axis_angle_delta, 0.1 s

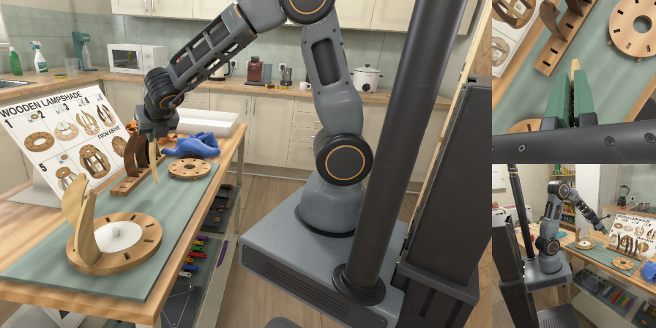R 528 133 210, 62 -25 -75, -37 -93 1, 6. Base. Camera -100 600 466, 51 -76 -41, -81 -58 6

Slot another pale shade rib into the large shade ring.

position: -1.7 3.5 0.3; rotation: 0.04 0.09 -1.00 9.7; gripper: 0.0
